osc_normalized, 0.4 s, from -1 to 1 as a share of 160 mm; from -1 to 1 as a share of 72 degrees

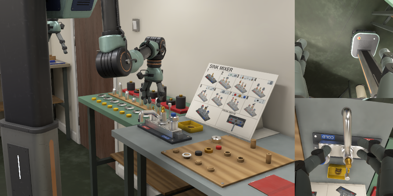R 317 -265 150, -2 2 -100, 32 95 1, 48, tips 0 -33 145, 12 32 147, -12 32 146. L 411 363 322, 0 0 -100, 0 -100 0, 126, tips 0 75 145, 12 -74 147, -12 -74 147. Base. Camera -973 -981 531, 84 48 -24, 50 -87 0

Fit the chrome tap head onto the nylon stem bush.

[0.123, -0.504, 0.008, -0.005, -0.010, -0.029, 0.22, 0.000, 0.000, 0.000, 0.000, 0.000, 0.000, 0.000, 0.000, 0.000, 0.002, -0.006, 0.001, 0.000, 0.000, 0.000, -1.00, 0.000, 0.000, 0.000, 0.000, 0.000, 0.000, 0.000, 0.000, 0.000, 0.000, 0.000, 0.000]
